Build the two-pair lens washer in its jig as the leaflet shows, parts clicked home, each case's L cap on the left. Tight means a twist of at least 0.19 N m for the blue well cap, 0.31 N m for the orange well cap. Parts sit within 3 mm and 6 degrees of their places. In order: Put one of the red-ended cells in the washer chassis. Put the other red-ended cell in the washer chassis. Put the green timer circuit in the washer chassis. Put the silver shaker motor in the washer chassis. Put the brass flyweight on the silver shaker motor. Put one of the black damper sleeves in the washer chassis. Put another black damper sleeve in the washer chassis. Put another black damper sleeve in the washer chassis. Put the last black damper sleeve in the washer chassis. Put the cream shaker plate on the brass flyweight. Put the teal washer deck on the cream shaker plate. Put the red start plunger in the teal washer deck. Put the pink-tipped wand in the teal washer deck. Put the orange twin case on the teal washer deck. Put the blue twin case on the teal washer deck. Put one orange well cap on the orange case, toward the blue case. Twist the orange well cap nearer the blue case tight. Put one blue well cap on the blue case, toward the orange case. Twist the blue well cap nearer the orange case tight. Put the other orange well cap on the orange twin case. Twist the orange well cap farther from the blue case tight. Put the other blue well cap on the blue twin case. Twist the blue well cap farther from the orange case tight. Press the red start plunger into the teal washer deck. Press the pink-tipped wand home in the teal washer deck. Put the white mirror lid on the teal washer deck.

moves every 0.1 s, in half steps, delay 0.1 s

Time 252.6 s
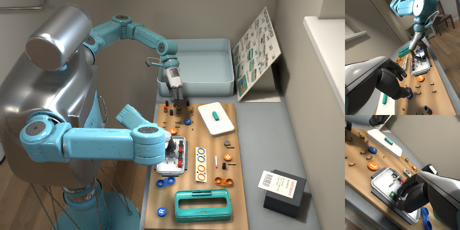C543 R481752472500600500600500496019t515529624i524564625m507564625e478675410 L493732521499597475462523590029t515476624i523431625m506431625e435690604

Rt501500500
Lt500501500i500499500m500499500
R500480500500498500500 L511502491502490503500t500503500i500497500m500496500
R501452497 L526504481504476507500
R507444467504480499500 L546506464508458509500
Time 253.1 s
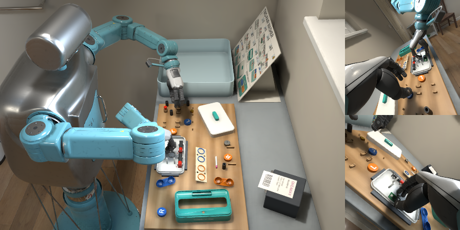C543 R481747472500600500600500497019t515529624i524564625m507564625e477672408 L496733519498597477454520587034t515478624i523429625m506428625e438691603

R513452426510456501500e464442363 L564510452511440512500
R516464398513440498500e431436313 L575510440512430514500
R515472389514432496500e393450304 L580510437512424511500
R512480396514434493500e375468331 L579510442513426508500
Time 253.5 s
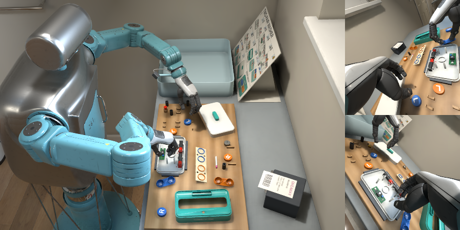C543 R484739453500600508593497536019t515529624i524564625m507564625e464660374 L511735508498599484418507556036t515478624i523428625m506427625e453698591

R509484412513446494500 L567508453511436505500
R509486427511454495500 L557506459508446504500
R507486435508458494500e428464457 L552506463508450504500
R506490448507466496500e450482471 L543506467507458503500
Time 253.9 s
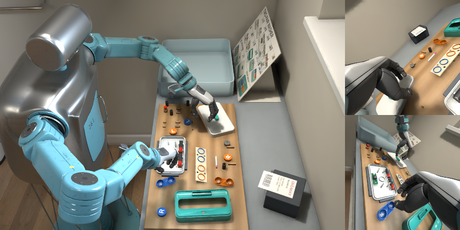C543 R486736436500599517573489567019t515529624i524564625m507564625e443654355 L524736499499599490401501517036t515478624i523428625m506427625e467703572

R506492462507476496500e463504477 L533506473507468500500
R504494471504482495500e468514478 L527506479506472501500
R506496472502484496500e473520482 L527508482504474502500
R507494474502482496500e472522480 L528502481506474501500
